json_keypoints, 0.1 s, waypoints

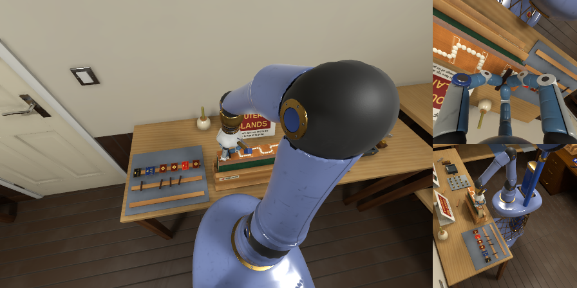R 371 27 1023, -1 0 -100, 0 100 0, 8, tips 0 -13 132, 10 6 132, -9 6 132. Base. Head -10 54. Camera 12 138 1596, 58 -10 -81, -18 -98 0
{"arm": {"points": [372.2, 27.1, 1142.8, 371.3, 13.4, 1022.8, 371.3, 41.3, 1022.9], "thumb": [0.0, -13.4, 132.2], "index": [9.6, 6.5, 131.9], "middle": [-8.8, 6.4, 131.7]}, "base": [0.0, 0.0, 0.000], "head": [-0.176, 0.941]}

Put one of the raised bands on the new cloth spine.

{"arm": {"points": [372.6, 27.2, 1137.6, 371.8, 17.3, 1017.6, 371.9, 37.3, 1017.6], "thumb": [0.0, -8.4, 129.1], "index": [10.1, 2.7, 131.1], "middle": [-7.8, 1.6, 130.0]}, "base": [0.3, 0.0, 0.000], "head": [-0.162, 0.937]}
